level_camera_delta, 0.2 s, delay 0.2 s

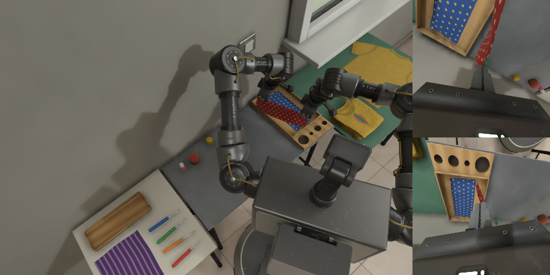R 292 1109 735, -20 97 14, -53 2 -85, 2. L 126 1109 839, -21 97 15, -53 2 -85, 2. Base. Camera 2083, -11 86 50, 99 12 0

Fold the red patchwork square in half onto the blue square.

R456531515503530498499 L484531555503529498499
